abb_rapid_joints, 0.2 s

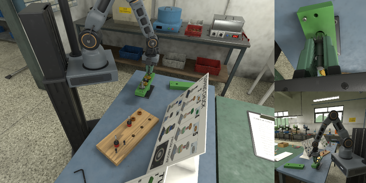R joints 13 25 130 0 25 -68, 388 -77 122, 0 0 -100, 81 -58 0, 13. Torso joints 587. Base. Camera 80 -898 645, 21 75 -63, 97 -26 1
MoveAbsJ [13.2,24.6,130.4,0.2,25.2,-67.7], vmax, fine, tool0;
g_MoveTo 13.2;
Set_torso [586.6];
Set_base [0.0,0.0,0.0];

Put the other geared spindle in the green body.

MoveAbsJ [13.2,25.5,130.3,0.2,24.4,-67.6], vmax, fine, tool0;
g_MoveTo 0.3;
